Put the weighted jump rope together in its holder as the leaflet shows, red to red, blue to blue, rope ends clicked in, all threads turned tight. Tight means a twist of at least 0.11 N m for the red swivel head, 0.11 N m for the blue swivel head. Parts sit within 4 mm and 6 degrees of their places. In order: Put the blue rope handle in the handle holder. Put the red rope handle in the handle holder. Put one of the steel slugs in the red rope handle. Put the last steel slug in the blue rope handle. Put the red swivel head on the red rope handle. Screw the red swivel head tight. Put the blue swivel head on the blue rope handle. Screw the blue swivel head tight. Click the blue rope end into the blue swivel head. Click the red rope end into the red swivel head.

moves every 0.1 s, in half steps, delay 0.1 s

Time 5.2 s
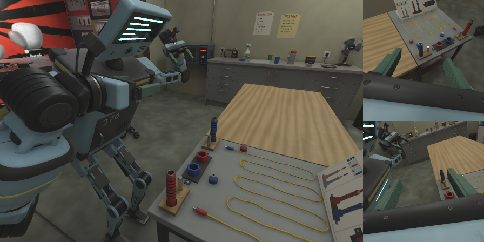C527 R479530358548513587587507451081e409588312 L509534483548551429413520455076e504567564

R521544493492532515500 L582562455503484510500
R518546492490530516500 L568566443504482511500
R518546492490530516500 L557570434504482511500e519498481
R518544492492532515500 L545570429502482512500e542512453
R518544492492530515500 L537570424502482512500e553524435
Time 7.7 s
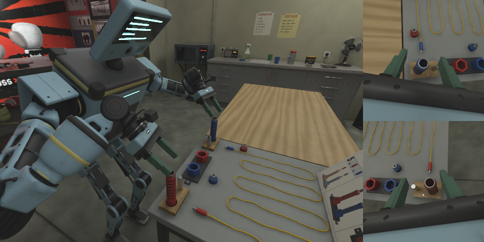C527 R498585348570570484477500403062e409584311 L545585440554570453434500425062e522590528

L501528496
L503556489
L507568487
L509566489
L508554491
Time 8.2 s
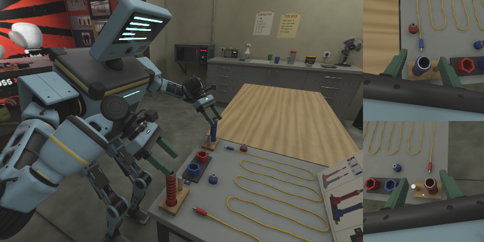C527 R498585348570570484477500403062e409584311 L546596437554570453434500425062e520594530

L505536494
L501516497
hold
hold
L500500500500500500460
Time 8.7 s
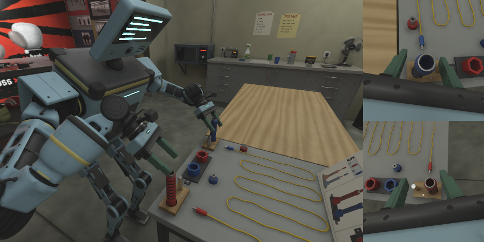C527 R498585348570570484477500403062e409584311 L547603436554570453434500425062e517598531

L500500500500500500460
L500500500500500500460
L500500500500500500461
hold
hold
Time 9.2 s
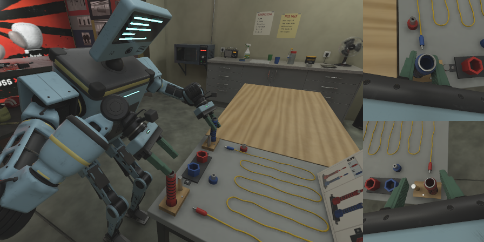C527 R498585348570570484477500403062e409584311 L547603436554570453434500425028e517598531

L500496500
L502472499e507496489
L499442498
L494418487
L488406474
L478410457
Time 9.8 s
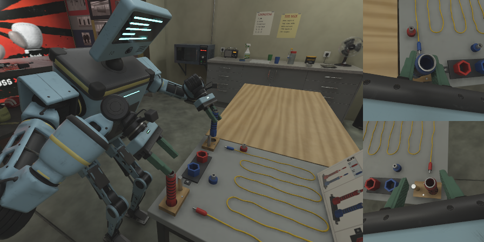C527 R498585348570570484477500403062e409584311 L546589435554569453434500425028e521594526

L468424439e539450410
L459454423e533438418
L454484414499500498500e522442422
L453508410e512456425
L453524410e502480420
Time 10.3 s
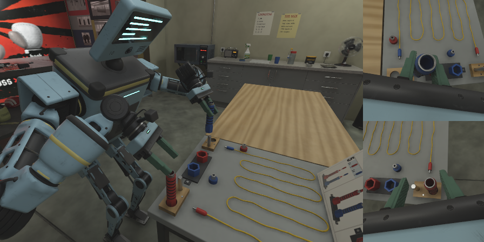C527 R498585348570570484477500403062e409584311 L536577416555569453435500424028e530580504

L454530412e494498414
L452532412
L451528411
L454522414
L460516427
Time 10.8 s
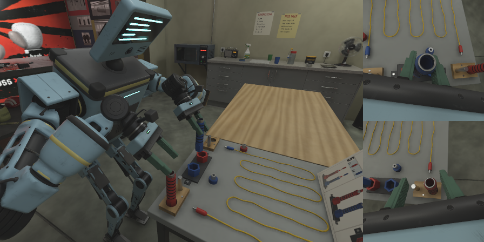C527 R498585348570570484477500403062e409584311 L524584391554570453435500424028e528578480

L468510443
L482514468
L492522488
L500516500
L501504502
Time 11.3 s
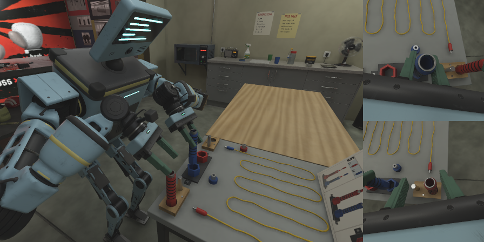C527 R498585348570570484477500403062e409584311 L518589381554570453434500425028e524579468

hold
L500500500
R499502498
R505518490 L503506497
R509536482 L506510492
R510550486 L504512492
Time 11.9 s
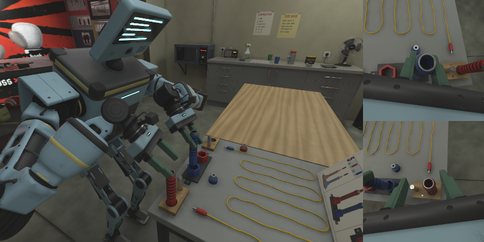C527 R498588347570570484477500403062e408584311 L519590380554570453434500424028e524579469

R508552493 L503514495
R508550498 L501520497499500498500
R508548498e484514503 L502528499
R506538498 L500534500
R504526499 L500540500
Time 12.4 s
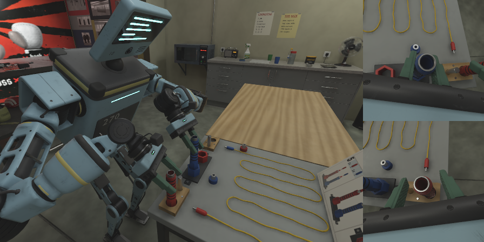C527 R501601345570570484477500403062e404590312 L519595379554569453434500424028e523582469

R502512499 L500530500
L500520500
R500500500
hold
L499504498
hold
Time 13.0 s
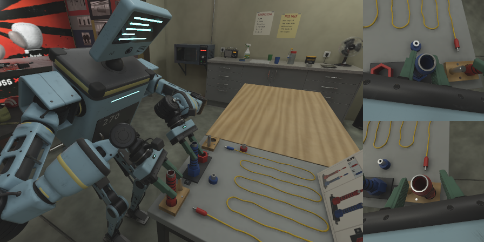C527 R501603345570570484477500403062e403591313 L519601379555569453435500424028e523585471

R500500500500500500460 L499504498500500500520
R500500500500500500460
R500500500500500500460
R500500500500500500460 L500500500
R500500500500500500469
hold
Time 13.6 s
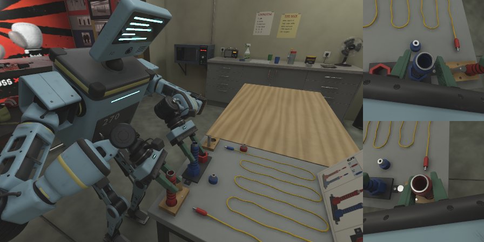C527 R501603345570570484477500403028e403591313 L519602379555569453434500424048e523585470

R500494500 L499496503
R500470500 L490478509
R499442504 L479456519
R487428527 L472434530500502500500
R475426554 L475428539500504500500e515456508
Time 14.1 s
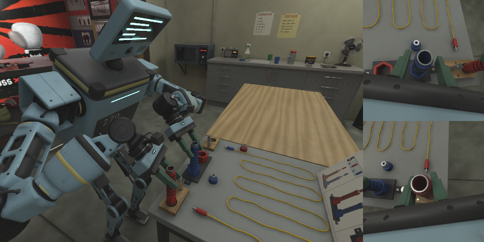C527 R501597345570570484477500403028e405589312 L517597381555569453434500424048e523583470

R480436576 L503442558500512500500e528456550
R493450592e598478524 L535468573498518501500e537478599
R517468602e608460529 L553494582497522499500
R534480602e608438536 L555510581497524499500
R542488600e598426539 L552520578497526499500
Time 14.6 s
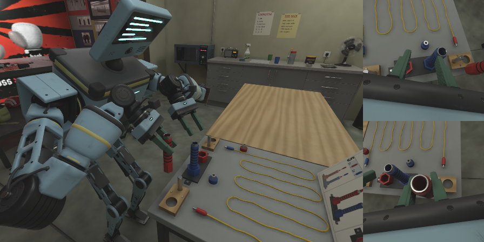C527 R499582366570569484477500403028e426581316 L520585398549568445426500433048e530576488

R545492597500498500500e590422547 L549528577497524499500
R551496595e582426554 L547530577497522499500
R556500592e580452567 L544530574497522499500
R566508578e567482567 L537532560497518499500
R577520560 L528536544497514499500
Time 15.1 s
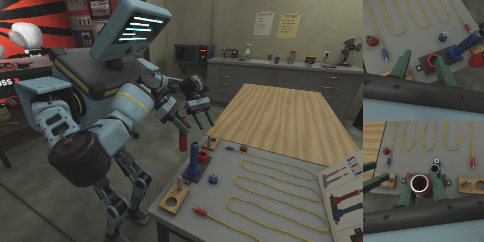C527 R512580392570569483477500403028e451563330 L533591419537565434413500451048e526580526

R573528534 L516532524
R561536514 L505530511500502500500
R537532503 L501516502
R515528500
R502518499
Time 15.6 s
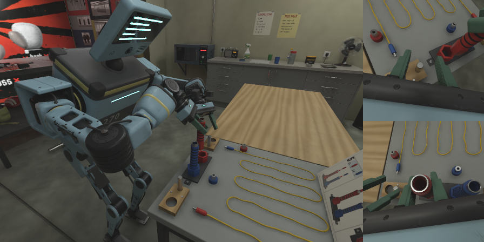C527 R529588401570570483477500403028e460566341 L537599425533564431410500457048e521581537

R499506498
hold
hold
R505502496 L500520500
R511506495 L499538503
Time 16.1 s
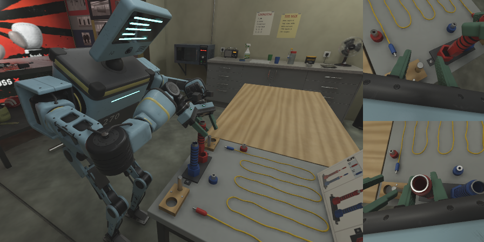C527 R529590400570569484477500403028e459568341 L537599425533564431410500457048e521581537

R511510495 L499540503
R507510496 L500528500
R501518497 L500516500
R500528500 L500506500500502500500
R500534500
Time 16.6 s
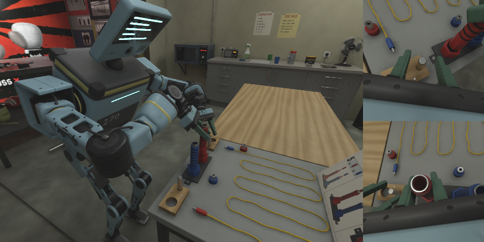C527 R531594399570569484477500403028e459569341 L537607425533564431410500457048e520585538

R499536498
R499530498
R499520498
R499510498
R499504498
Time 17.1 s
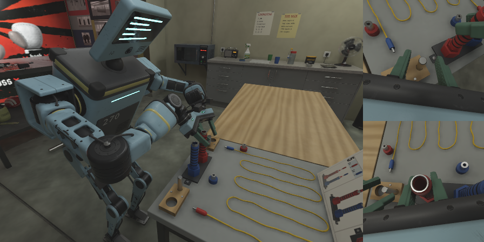C527 R531601400570569484477501403028e458574341 L537607425533564431409500458048e520585539

hold
hold
R499502498498500501520 L500500500500500500460
L500500500500500500460
L500500500500500500460
hold
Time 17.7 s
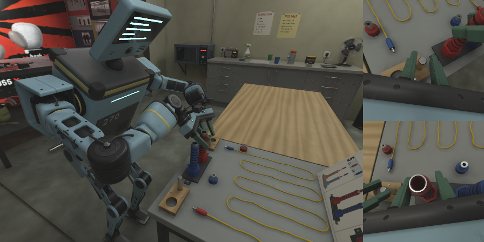C527 R531602399570569484477500403048e458574341 L537607425533564431409500458018e520585539

hold
hold
R492486502 L500484500
R476462505e503472497 L500456500
R460438506 L497426490500498500500
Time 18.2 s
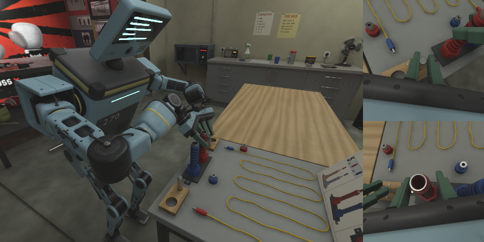C527 R530600400570569483477500403048e458574341 L537605425532564431409500457015e520584539

R447422504500498500500 L494408475500496500500
R436424489500492500500 L492400461500494500500
R430438465499486498500 L490402453500492500500
R435462441499480498500 L487408445499490498500
R446488421501476496500 L485412440499490498500
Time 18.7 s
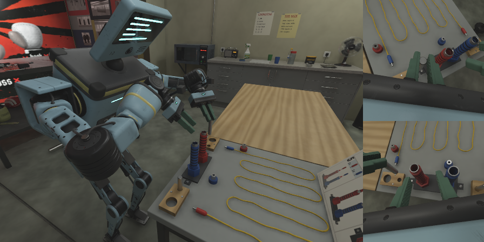C527 R514581396572568489485500401048e454565334 L535580417536565433412500453015e528576525

R461514409501476496500 L485424440500490500500
R475534405501476496500e365528423 L487440443500490500500
R486542408501476496500e363524438 L489466457499492498500
R488544409499478496500e371520455 L492498475
R490544419499480498500e388514470 L497514490
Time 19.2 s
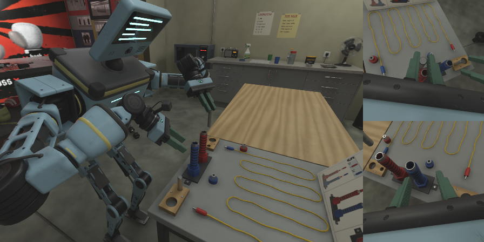C527 R506588371575566506507500400048e421570312 L531565403542564436416501446015e533565503

R492544435501484497500
R495540456501490497500
R497536478 L500500500
R500524494500498500500
R499510498
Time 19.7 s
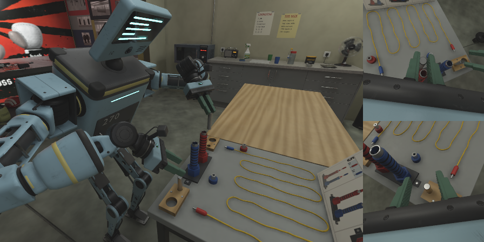C527 R504599359575564514518500402048e401574307 L531567402542564436416501446015e532566502

R499502498
hold
hold
R501520502 L487502498
R499538503 L474506496
R498540501 L474506496
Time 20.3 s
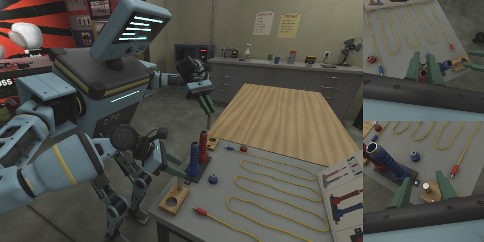C527 R504601359575564514518500402048e400575308 L530567402542564436416500446015e532566501

R498528501 L482508497
R498516501 L491514499
L497520499
R500500500 L500532500
L501542502
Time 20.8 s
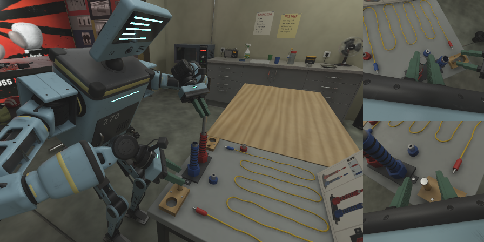C527 R504607359575564514518500402048e399578308 L526571401542564436416501446015e532568500

L500552500
L500554500
L500544500
L498532501
L498516501
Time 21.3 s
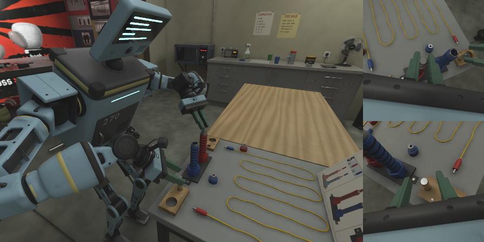C527 R504607359575564514518500402048e399578308 L526583401542564436416500446015e531575502

hold
L500500500
hold
R500500500500500500460 L500500500500500500540
R500500500500500500460 L500500500500500500540
R500500500500500500460 L500500500500500500533
